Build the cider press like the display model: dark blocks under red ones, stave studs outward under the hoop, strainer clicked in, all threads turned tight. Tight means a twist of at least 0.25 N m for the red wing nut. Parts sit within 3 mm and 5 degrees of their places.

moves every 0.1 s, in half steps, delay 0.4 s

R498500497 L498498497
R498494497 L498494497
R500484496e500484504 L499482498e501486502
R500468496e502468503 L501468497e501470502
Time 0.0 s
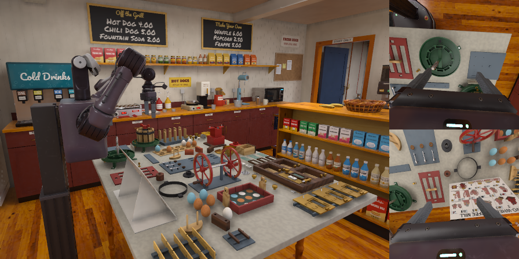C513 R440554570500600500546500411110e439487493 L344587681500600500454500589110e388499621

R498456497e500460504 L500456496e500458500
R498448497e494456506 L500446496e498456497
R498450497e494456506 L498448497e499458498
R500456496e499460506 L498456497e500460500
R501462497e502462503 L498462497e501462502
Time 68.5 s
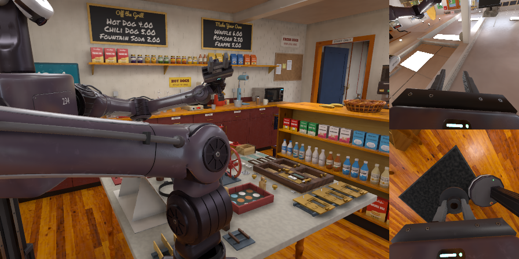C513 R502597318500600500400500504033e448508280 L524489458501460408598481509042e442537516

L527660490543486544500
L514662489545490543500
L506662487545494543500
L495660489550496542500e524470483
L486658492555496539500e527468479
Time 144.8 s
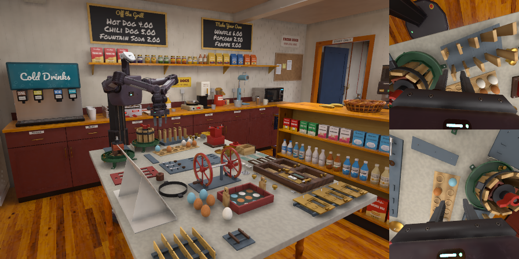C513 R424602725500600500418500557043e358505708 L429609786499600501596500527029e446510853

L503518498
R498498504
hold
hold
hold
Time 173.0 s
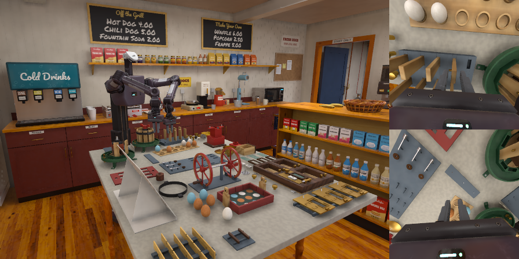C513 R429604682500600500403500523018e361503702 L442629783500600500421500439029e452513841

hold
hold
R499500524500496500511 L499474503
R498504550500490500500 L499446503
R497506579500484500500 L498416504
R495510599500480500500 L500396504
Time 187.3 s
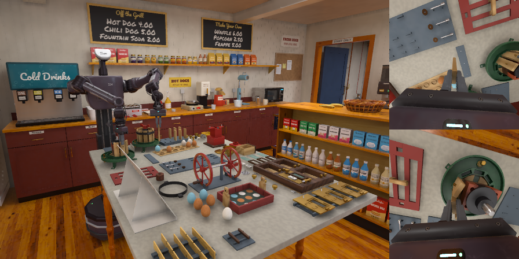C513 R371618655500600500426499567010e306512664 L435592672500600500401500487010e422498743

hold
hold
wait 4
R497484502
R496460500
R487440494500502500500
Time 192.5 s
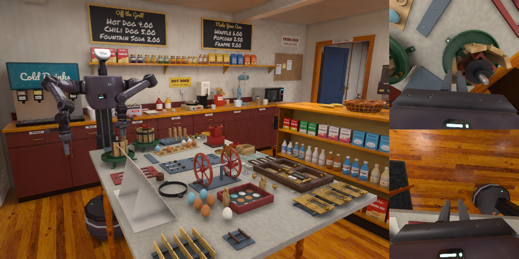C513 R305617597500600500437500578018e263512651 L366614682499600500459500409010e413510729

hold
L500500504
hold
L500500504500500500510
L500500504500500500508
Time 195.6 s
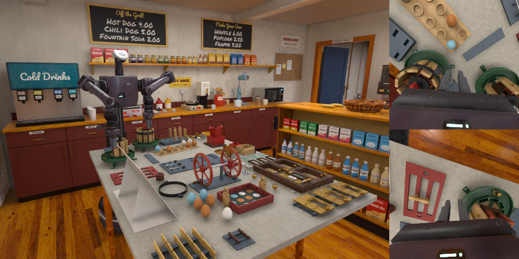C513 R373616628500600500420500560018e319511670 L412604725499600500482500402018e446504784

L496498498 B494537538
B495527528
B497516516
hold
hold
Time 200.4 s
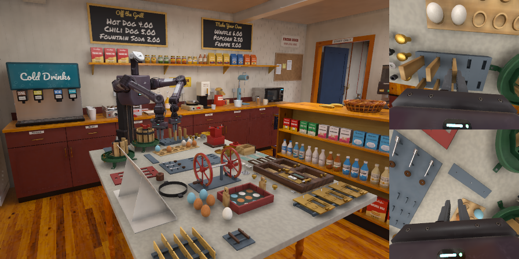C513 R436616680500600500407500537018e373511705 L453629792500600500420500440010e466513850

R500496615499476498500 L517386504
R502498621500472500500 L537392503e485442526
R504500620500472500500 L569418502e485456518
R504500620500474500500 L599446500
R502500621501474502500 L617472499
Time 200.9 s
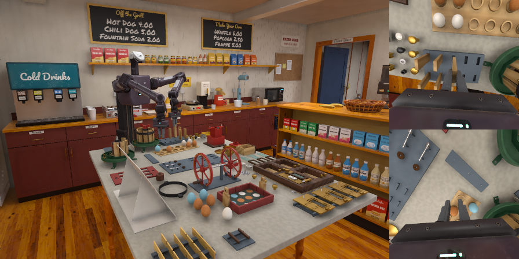C513 R436616695500600500403500525024e371508705 L454612792500600499420499440010e465504855

R502498621501472502500 L622488500
R502498621500472500500 L616496501
R499498620500474500500 L603496500
R499498620500474500500 L577496499e503524463
R499498620502474499500 L549496500e503522470
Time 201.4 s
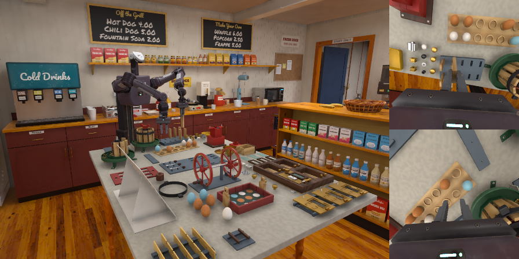C513 R437616728500600500400500499029e377507709 L475592792499600500420499440010e462494860

R499500620502474499500 L522498501e500514481
R499500620500472500500 L504498502
R501498619500472500500
R501498619500474500500
R500498615500474500500
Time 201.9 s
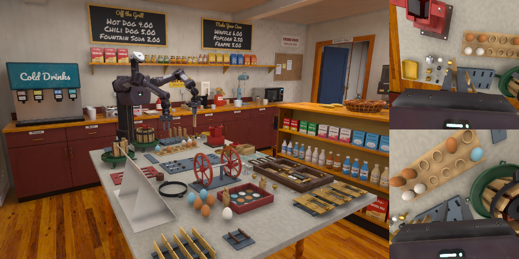C513 R438616761500600500404500474029e390506720 L500592791499600500420499440010e463498853

R501498608502474499500
R500502587502480499500
R497506563502486499500
R498516534500492500500
R498524513500496500500
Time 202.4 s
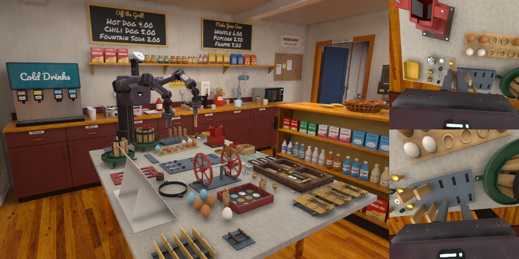C513 R439616794500600499414499449029e404509741 L501592791500600500420499440010e463498853

R497518502
hold
hold
hold
hold
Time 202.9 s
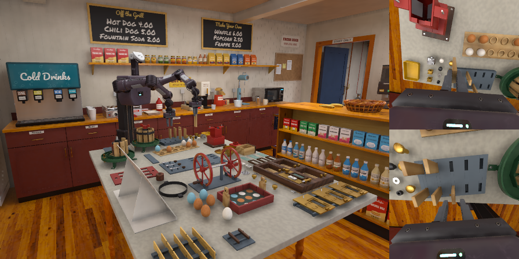C513 R439620810500600499421499439029e409512754 L501592791500600500420499440010e463498852

hold
hold
hold
R498500497 L494498499
hold
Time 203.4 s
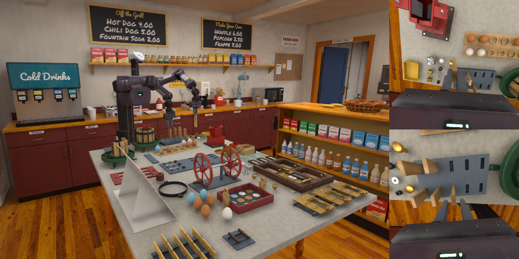C513 R439621810500600500421500439029e409513754 L501592791499600500420499440010e463498853

R496500498 L494498499
hold
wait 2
R497518499
R500536500
R498538501
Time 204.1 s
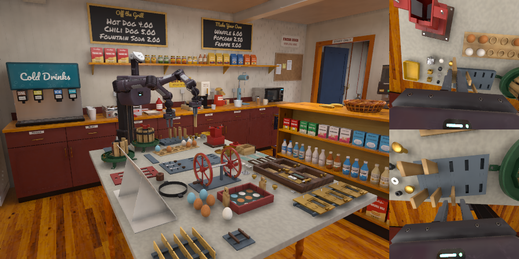C513 R439621809500600500421500439029e409513754 L501592791499600500420499440010e463498852

R498532501
R497518499
hold
hold
R497498499500502500471
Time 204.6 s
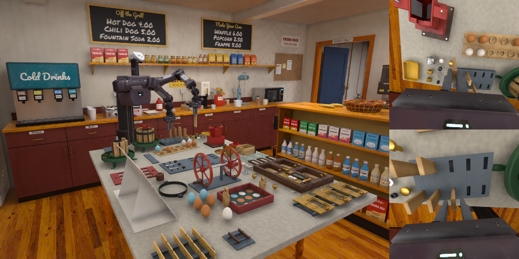C513 R440628810500600500421500439029e410517755 L501592791499600500420499440010e463498852

hold
hold
hold
hold
hold
hold
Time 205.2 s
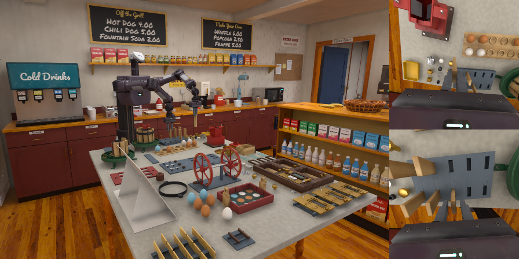C513 R440630809500600500420499440029e410518756 L501592791499600500420499440010e463498852

hold
R497476499
R497448499
R496420498
R494400499
R496386500
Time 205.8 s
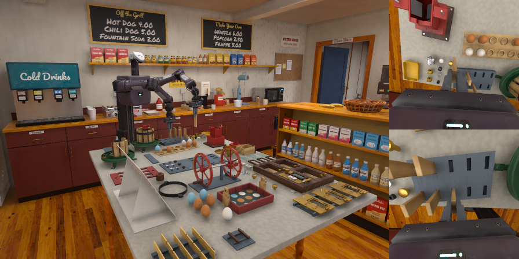C513 R440629810500600500420499440010e410518756 L501592791499600500420499440010e463498852

R497382499
R497380499
R497382499e474432495
R497390499e466422502
R496402500e466428509
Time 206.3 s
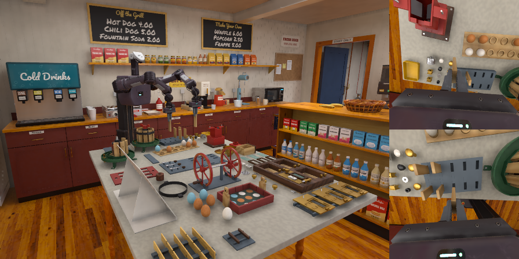C513 R440604809500600500420500440010e407504752 L501592791499600500420499440010e463498852

R496426500e470446509
R497450499e476460510
R499476498e486478508
hold
R497500499
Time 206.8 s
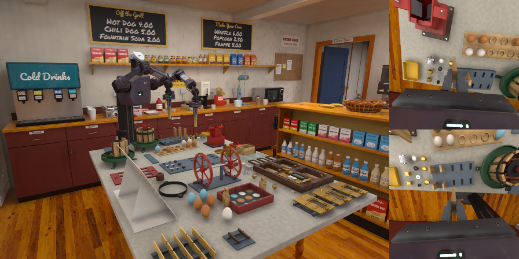C513 R440574810500600500420500440010e398484751 L501592791499600500420499440010e463498852

hold
R494498499
hold
B500497498
B501490490
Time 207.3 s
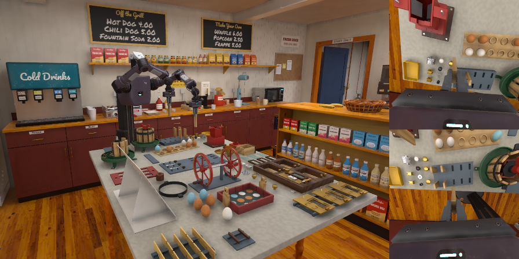C513 R440570809500600500420499440010e395479753 L501592791499600500420499440010e463498852

B503479479
B504467468
B504457459
B505449452
B505443446
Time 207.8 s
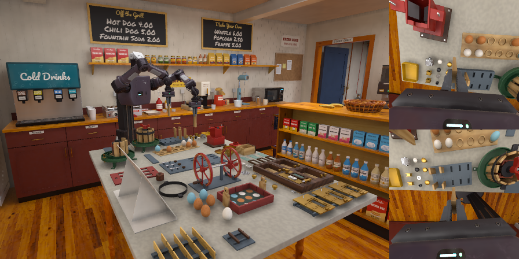C513 R439570806499600499419499441010e393479750 L500592787499600499419499441010e462498849

B505439442
B505438439
B505438439
B504440441
B504443445
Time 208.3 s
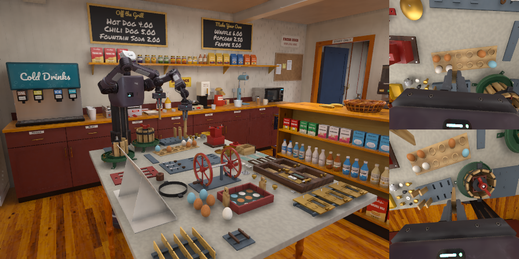C513 R420570765500600500410500457010e368479721 L477592735499600500410500457010e453498808

B505449451
B504457458
B503466467
B503477478
B502488489
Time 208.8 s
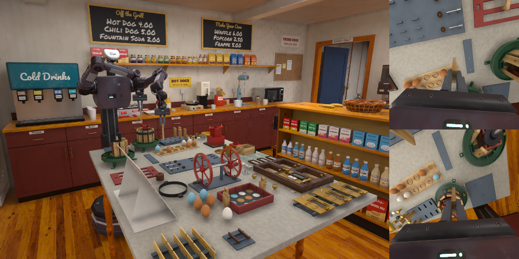C513 R388569722500600500402500478010e328479691 L436592680500600500402500478010e430498757

hold
hold
hold
hold
hold
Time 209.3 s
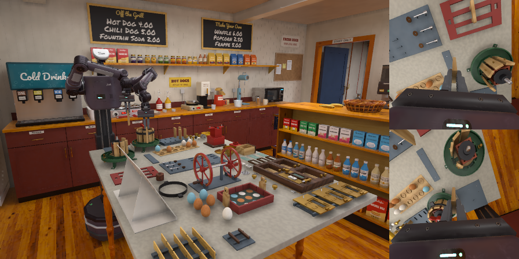C513 R372569706500600500401500487010e306479680 L416592660500600500401500487010e414498733

hold
hold
hold
hold
hold
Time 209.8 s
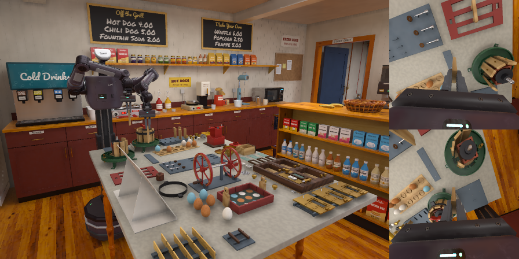C513 R373570707499600500401499487010e306479679 L417592661499600500401499487010e414498733

R494480499500504500500
R491464494500510500500
R484468482500530500500
R475482466500554500500e473490486
R469492453500576500500e464496475
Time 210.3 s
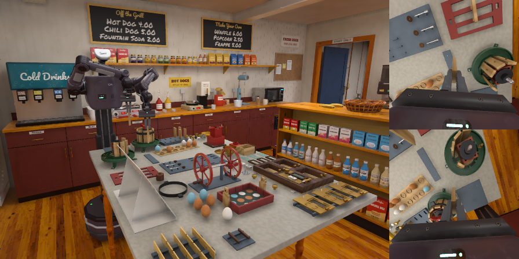C513 R373569707499600500401499487010e306479679 L417592661499600500401499487010e414498733

R465498444499594498500e460496473
R462502439500600500500e458502470
R459504438500602500500e457502472
R459510438500604500500e459508471
R459514438500604500500e462516469
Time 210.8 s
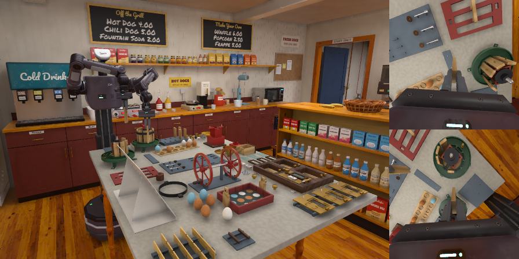C513 R368563698499600500407499536010e299476676 L417592661499600500401499487010e414498733

R459522438500604500500e463514474
R460528440500604500500e466520472
R460538440498602501500e469536465
R462552441498598501500e472546463
R468560449499586498500e479548466
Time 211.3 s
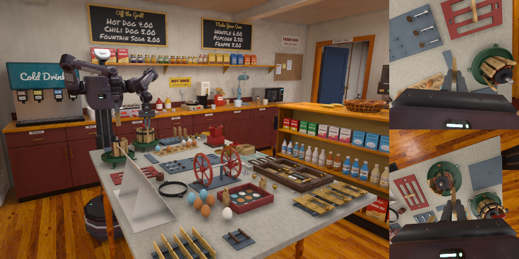C513 R357567681500600501478499598010e287477668 L417592661499600500401499487010e414498733

R473566456499572498500
R478568469500556500500
R484568477500544500500
R488568484498532501500
R491566489498522501500
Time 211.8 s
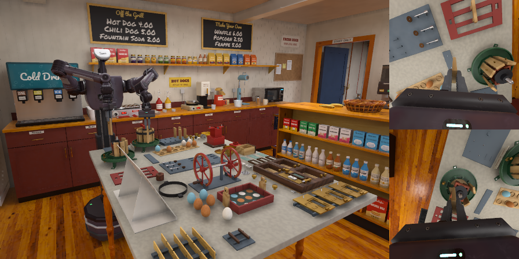C513 R348580665500600501563499578010e277487659 L417592661499600500401499487010e414498733

R494562494499514498500
R496560498499508498500
R494552499500504500500
R496540500
R499522503
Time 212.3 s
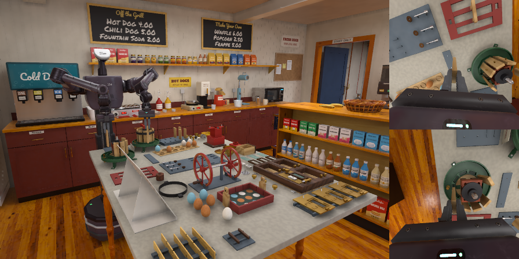C513 R345600659500600500585500552010e277499654 L417592661499600500401499487010e414498733

R499506503
hold
hold
hold
R498506501
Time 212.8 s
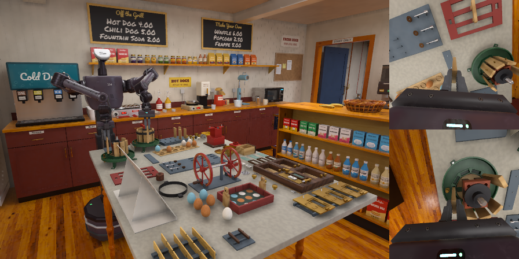C513 R344611658500600500587500550010e279506652 L417592661499600500401499487010e414498733

R498514501
R498516504
R499514503
R498518501
R498522501
R498518504
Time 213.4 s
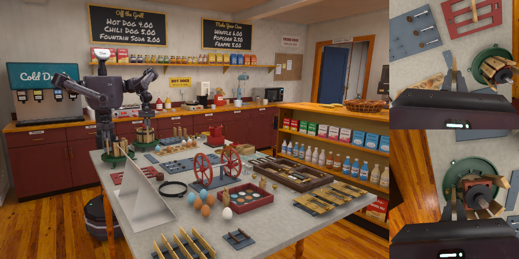C513 R344613658500600500587500550010e279508652 L417592661499600500401499487010e414498733

R497514502
R498508501
hold
hold
hold
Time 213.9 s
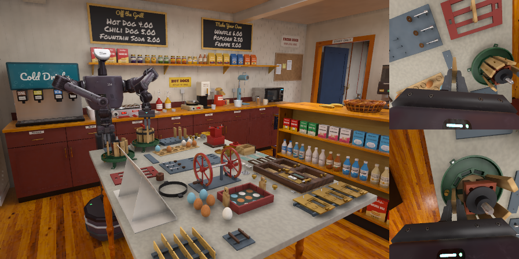C513 R344618659500600500587500550010e280511652 L417592661499600500401499487010e414498733

R498502501502502499510
R498502501502502499508
R498502501499500498500
hold
hold
hold
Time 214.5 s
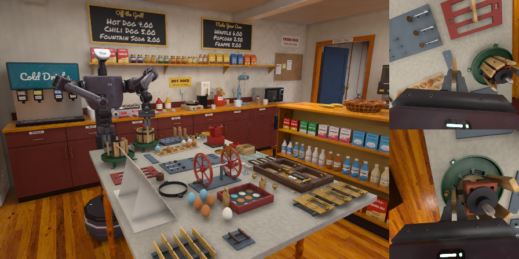C513 R344619658500600501587500549010e280511651 L417592661499600500401499487010e414498733

R498484504 L498486504
R499460503 L495464503
R494446494 L485446507500498500500
R487448482 L471434513500492500500
R475464459 L447444521500486500500
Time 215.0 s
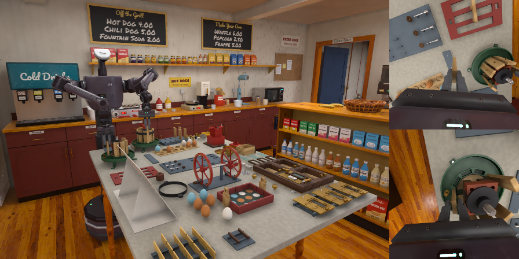C513 R344619658500600500587500549018e280512651 L417592661499600500401499487010e414498733

R460484431 L421464528500480500500
R448496408 L401484533502476499500e493478507
R443500396 L391494537502472499500e489480502
R440500391 L391504537500472500500e492496495
R440498391 L398516537500474500500e488498488
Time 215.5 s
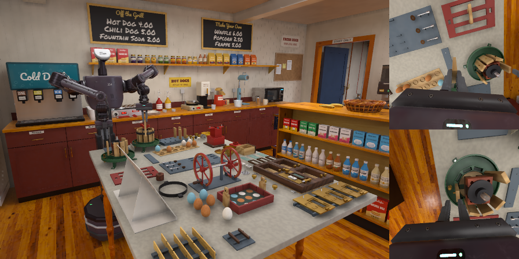C513 R342608654501600500587499549018e274506651 L411579663499600499402499481010e414492737

R441498393498500501500e486518497 L417536533501478502500e485502479
R442498395 L441558522501484502500e490520473
R448508405 L466574514498490501500e501544471
R463522424e517538494 L485582507e507554472
R476534454 L498582504
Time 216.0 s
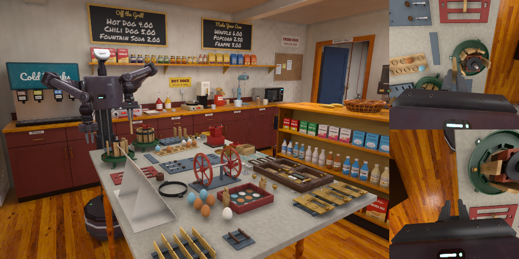C513 R326608625501600501587499549018e263505651 L383578672501600500409501458010e413488738

R486540481 L501580506
R495530496 L501568506500500500500
R499512503 L500550504
L499530503
hold
